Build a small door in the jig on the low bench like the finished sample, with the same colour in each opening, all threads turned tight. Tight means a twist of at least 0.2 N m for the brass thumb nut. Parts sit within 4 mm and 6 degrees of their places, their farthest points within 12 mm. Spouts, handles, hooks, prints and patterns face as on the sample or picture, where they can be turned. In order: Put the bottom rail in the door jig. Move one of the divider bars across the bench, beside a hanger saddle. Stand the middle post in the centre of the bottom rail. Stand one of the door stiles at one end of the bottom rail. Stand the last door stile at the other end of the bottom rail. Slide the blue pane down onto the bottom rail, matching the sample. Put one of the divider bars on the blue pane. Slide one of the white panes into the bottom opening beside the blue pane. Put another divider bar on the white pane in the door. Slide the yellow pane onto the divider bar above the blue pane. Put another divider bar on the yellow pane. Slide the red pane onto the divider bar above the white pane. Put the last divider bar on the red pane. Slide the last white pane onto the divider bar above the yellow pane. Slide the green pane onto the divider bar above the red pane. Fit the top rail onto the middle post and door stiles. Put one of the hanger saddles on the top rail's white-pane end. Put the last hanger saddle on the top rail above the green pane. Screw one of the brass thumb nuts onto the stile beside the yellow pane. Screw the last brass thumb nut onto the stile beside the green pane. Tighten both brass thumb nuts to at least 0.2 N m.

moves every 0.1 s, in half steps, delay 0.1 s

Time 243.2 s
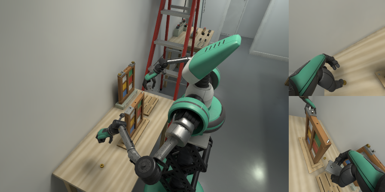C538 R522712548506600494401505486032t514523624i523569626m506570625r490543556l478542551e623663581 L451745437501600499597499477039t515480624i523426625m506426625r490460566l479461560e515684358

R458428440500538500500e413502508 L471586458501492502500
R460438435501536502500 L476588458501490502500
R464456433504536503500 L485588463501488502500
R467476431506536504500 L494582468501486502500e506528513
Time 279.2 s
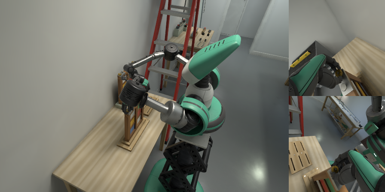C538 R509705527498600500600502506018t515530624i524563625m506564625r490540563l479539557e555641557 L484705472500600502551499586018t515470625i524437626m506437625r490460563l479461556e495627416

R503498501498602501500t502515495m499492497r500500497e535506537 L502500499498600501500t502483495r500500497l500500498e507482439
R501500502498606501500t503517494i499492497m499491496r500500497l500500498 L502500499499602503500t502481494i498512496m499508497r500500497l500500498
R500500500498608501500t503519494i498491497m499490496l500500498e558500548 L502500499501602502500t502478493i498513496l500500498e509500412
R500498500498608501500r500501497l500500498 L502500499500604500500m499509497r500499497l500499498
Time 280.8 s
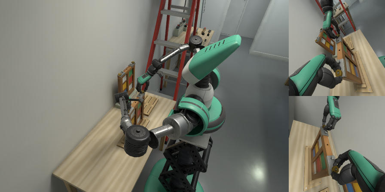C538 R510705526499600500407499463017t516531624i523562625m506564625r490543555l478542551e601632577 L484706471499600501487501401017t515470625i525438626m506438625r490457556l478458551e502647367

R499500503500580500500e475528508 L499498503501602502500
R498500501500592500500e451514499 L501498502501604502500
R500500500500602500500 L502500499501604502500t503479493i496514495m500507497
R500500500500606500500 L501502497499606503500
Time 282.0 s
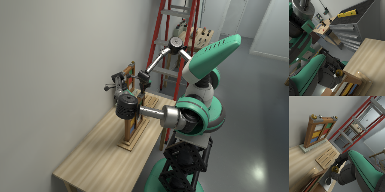C538 R509705526499600500527500596017t515530624i523562625m506563625r490543555l478542551e561629557 L484706472500600501435499576017t515470625i525438626m506438625r490457556l478458551e489645414

Rt501500500i500501500m500501500 L501498497500520500500t500501500i500499500m500499500
R502500499t501499500i500502500m500501500 L500498500t500501500i500498500m500498500
R502500499500500500500t501498500i500502500m500502500 L500500500t500501500i500498500m500498500
Rt500498500i500503500m500502500 Lt500502500i500497500m500497500
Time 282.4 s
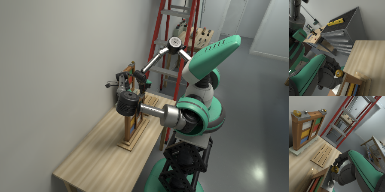C538 R509705526499600500542501591022t516528624i524564625m506565625r490543555l478542551e558627553 L484706471500600501449499586022t515473625i525436626m506436625r490457556l478458551e490643416

Rt500495500i500506500m500505500r500499502l500499501 Lt500505499i500493499m500494500r500501502l500501501
Rt499496500r500498504l500499504 Lm500494500r500502504l500501503
Rr500497505l501498506 Li499496500r500504505l500501503
Rm501501500r500499506l500500504 Lt500501500i499499500r500502506l501501505
Rl500500502 Lr500500504
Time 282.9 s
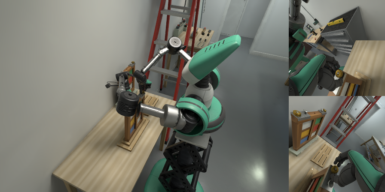C538 R509705526499600500542501591031t515524624i524570625m506570625r490541560l478540555e558627553 L484706471500600501449499586033t515477624i524429626m506430625r490460560l478460554e490643416

Rr500500502l500500502 Lm500500501r500499503l500500503
Rr500500502 Lt500499500r500500502l500500502
Rr500500502 Lr500500502l500500502
Rr500500502l500500502 Lr500500502
R500498500500498500500r500500502 L500498500500498500500
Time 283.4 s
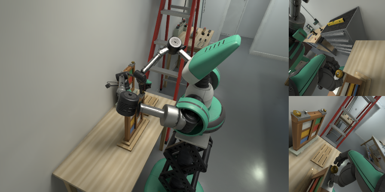C538 R509705526499600500542501591031t515524624i524570625m507570625r490541564l478540557e558627553 L484706471500600501449499586033t515477624i524429625m506429626r490460564l478460558e490643416

R500490500500492500500 L500490500500492500500l500501501
R500482500500482500500l501499501 L500482500500484500500
R502478499500472500500 L502478499500474500500e501492488
R502478499500460500500 L502480499500460500500l501500500e500492487
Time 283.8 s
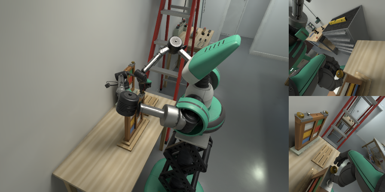C538 R509703526499600500534501594032t515524624i524570625m507570625r490541566l478539559e560626554 L484703471500600501441499581032t515477624i524429625m506429626r490459566l478461559e490642415

R500486500500434500500 L500488500500432500500e499498474
R500498500500408500500e549484532 L500496500500408500500e501504455
R503500501503398501500 L499500498502398499500
R502498499503398501500 L499498498502396499500e503504423
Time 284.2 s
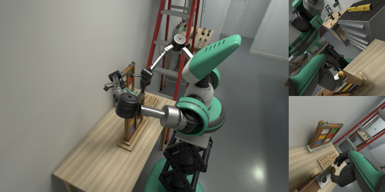C538 R509701526499600500479500598032t515524624i524570625m507570625r490541566l479539560e571622561 L484701472499600501407499538032t515477624i524429625m506429626r490459566l479461559e489642406

R502500499500396500500 L502498499501396497500
R503500501500396500500e594526559 L502498499502396499500e516498413
R503498501500396500500 L502500499502396499500
R501498502500398500500e592542545 L502498499502396499500e530494408
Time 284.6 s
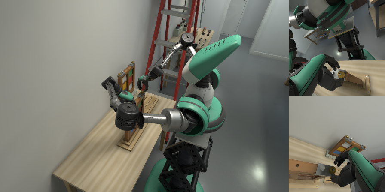C538 R510701526499600500416499555032t515524624i524570625m507570625r490541566l479539560e589628573 L484701471499600501408499462032t515477624i524429625m506429626r490459566l479461559e492642388

R499498503500402500500 L502498499502402499500
R501500502500408500500 L502500499502408499500
R499500503498414501500 L502500499502412499500e537488438
R498500501498420501500 L500498500500418500500
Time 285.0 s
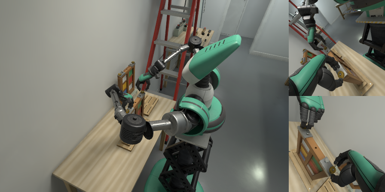C538 R510701526499600501401499486032t515524624i524570625m507570625r490541566l479539560e602636579 L484701471500600501456501410032t515477624i524429625m506429626r490459566l479461559e500641372

R498500501498422501500e502546513 L500498500500422500500
R498500501498424501500e486562513 L502500499500424500500
R499500503497428499500e476560509 L502500499500424500500e521474483
R498500501500426500500 L503498501500424500500e507496492
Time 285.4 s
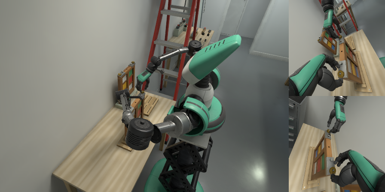C538 R510701526499600500425499434032t515524624i524570625m507570625r490541566l479539560e600647581 L485701471500600501513501401032t515477624i524429625m506429626r490459566l479461559e506635367

R498500501500420500500 L501500502502424499500e495516498
R497498499500416500500 L499500498502420499500e485524510
R497500499500408500500 L499498498500410500500e472516533
R498500501503400501500 L498498501500400500500
